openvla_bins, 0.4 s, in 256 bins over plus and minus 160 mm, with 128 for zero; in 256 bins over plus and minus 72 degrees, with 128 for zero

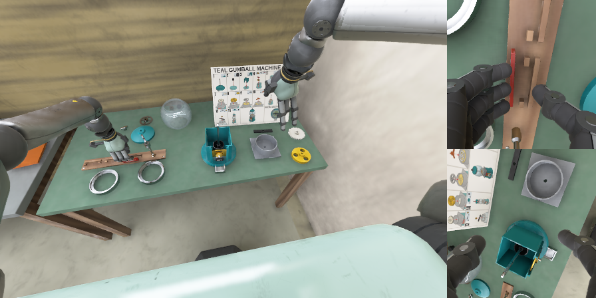R 183 -166 611, -3 29 96, 42 87 -25, 78, tips 0 -49 145, 23 102 129, 0 47 147, -23 102 129. L -474 26 816, -1 54 84, -20 -82 53, 22, tips 0 21 145, 23 -19 146, 0 -19 147, -23 -19 146. Base. Camera 726, 0 -60 -80

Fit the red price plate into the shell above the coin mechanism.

128 128 128 128 128 128 159 128 128 128 128 128 128 128 128 128 128 128 128 131 145 139 128 127 127 43 128 128 128 128 128 128 128 128 128 128 128 128 128 128 128
